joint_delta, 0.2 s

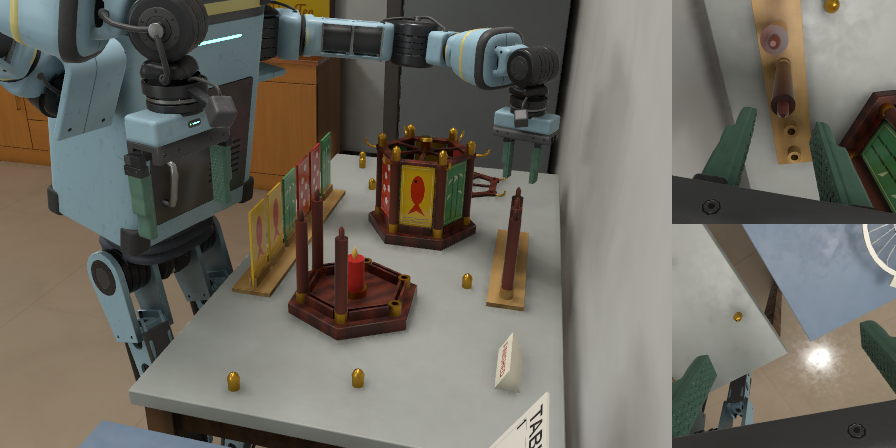R joints -18 128 27 105 121 -77 29, 412 -381 372, 0 0 -100, 0 -100 0, 110. L joints 93 41 -82 67 84 -91 -68, 572 348 221, 0 0 -100, -100 5 0, 42. Torso joints 510. Base. Camera 956 -905 690, -49 76 -42, 84 54 0

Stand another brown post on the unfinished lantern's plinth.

R499501500499500500500500 L475494499490489525497500 B500500500
